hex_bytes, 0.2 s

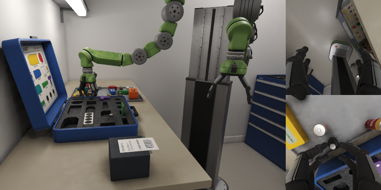R -326 333 1171, 0 100 -1, 95 -1 -30, 28, tips 18 -22 146, 18 22 146, -18 20 146, -18 -22 146. L 348 199 746, 0 100 0, -91 0 41, 126, tips 18 74 147, 18 -74 147, -18 -74 147, -18 74 147. Base. Camera 1225, 1 26 97, 100 -3 0

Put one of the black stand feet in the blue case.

7FF7FD80A800800800C77800800800800800800800817808800800800804801801800800800000800800800800800800800800800800800800800800800
